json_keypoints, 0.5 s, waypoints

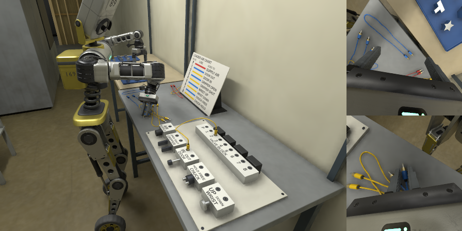R 268 -24 896, -31 -60 -74, -89 46 0, 18. L 260 440 1067, 0 0 -100, 64 77 0, 110. Base. Camera 282 -1121 1491, 12 86 -49, 99 -14 0
{"right": {"points": [304.8, 48.1, 984.5, 284.9, -32.4, 895.7, 251.4, -15.3, 895.7]}, "left": {"points": [260.1, 440.0, 1187.0, 301.8, 490.0, 1067.1, 218.6, 390.1, 1066.9]}, "base": [0.0, 0.0, 0.000]}

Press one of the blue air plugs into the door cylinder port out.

{"right": {"points": [307.2, 52.4, 984.2, 287.5, -27.9, 895.2, 253.9, -10.8, 895.2]}, "left": {"points": [260.2, 439.9, 1186.9, 301.9, 489.8, 1066.9, 218.6, 390.0, 1066.8]}}
